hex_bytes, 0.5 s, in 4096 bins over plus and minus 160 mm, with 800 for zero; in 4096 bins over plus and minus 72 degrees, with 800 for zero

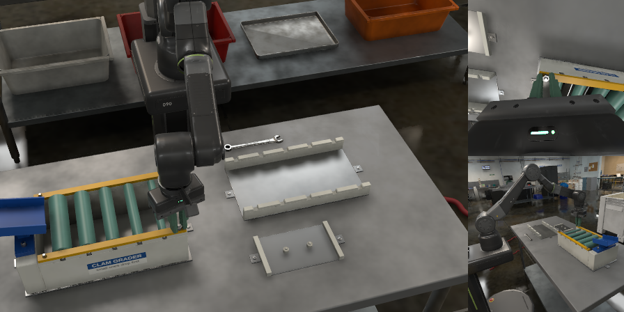R -104 1037 831, 0 100 1, -86 0 -51, 12. Base. Camera 1167, 1 70 71, 100 -2 0

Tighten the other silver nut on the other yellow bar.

8058028018028008D7C13800800800
